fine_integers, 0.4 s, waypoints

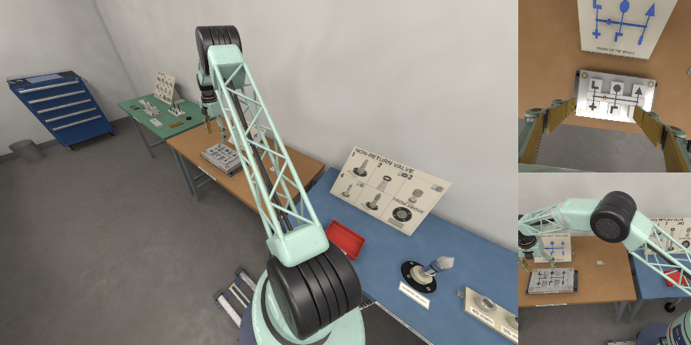R 937 -426 190, 0 0 -100, -100 1 0, 139. Camera 35 148 819, 49 -54 -69, -74 -67 0
93720,-42605,18963,-22138,22259,-13,13944

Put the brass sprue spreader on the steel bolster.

done
